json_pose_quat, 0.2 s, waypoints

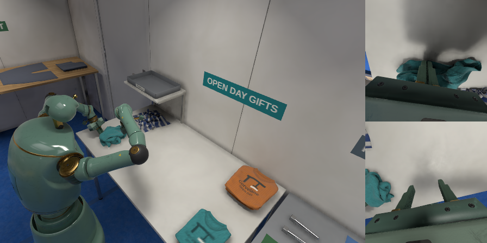R 483 -143 183, 17 0 -99, -1 -100 0, 60. L 424 210 17, 21 -42 -88, 90 43 1, 2. Base. Camera 46 -1057 997, 56 61 -56, 76 -64 5
{"right": {"position": [0.483, -0.143, 0.183], "rotation": [0.001, -0.996, 0.006, -0.086], "gripper": 0.060}, "left": {"position": [0.424, 0.210, 0.017], "rotation": [0.209, 0.519, 0.819, -0.125], "gripper": 0.002}, "base": [0.000, 0.000, 0.000]}

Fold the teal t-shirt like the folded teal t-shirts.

{"right": {"position": [0.484, -0.142, 0.183]}, "left": {"position": [0.424, 0.210, 0.014], "rotation": [0.207, 0.519, 0.820, -0.126], "gripper": 0.004}}
